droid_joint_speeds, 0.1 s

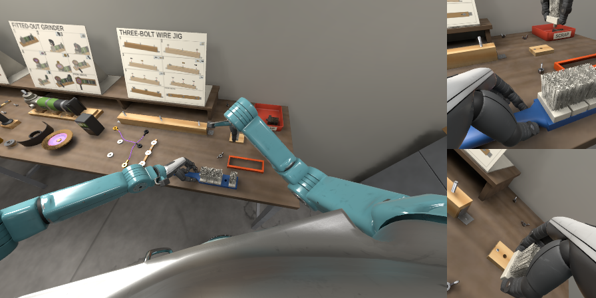R joints 32 12 -33 107 -5 -103 52, 501 -157 120, 1 0 -100, 92 -39 1, 43, tips 16 17 124, 21 75 125, 4 75 125. L joints 53 41 -91 98 50 -17 56, 408 39 13, -24 -57 -79, -92 40 -1, 11, tips 17 -27 124, 16 -63 125, 7 -45 62. Torso joints 387. Base. Head -13 54. Camera 113 -16 583, 57 -13 -81, -23 -97 0

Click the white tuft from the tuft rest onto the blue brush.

[-0.35, -0.13, -0.34, 0.61, -0.40, -0.46, 0.22, 0.70, 0.000, 0.000, 0.000, 0.000, 0.000, 0.000, 0.000, 0.000, 0.000, 0.00, 0.00, 0.00, 0.00, 0.00, 0.00, 0.00, 1.00, 0.000, 0.000, 0.000, 0.000, 0.000, 0.000, 0.000, 0.000, 0.000, 0.000, 0.000, 0.000, 0.00, 0.00, 0.00]
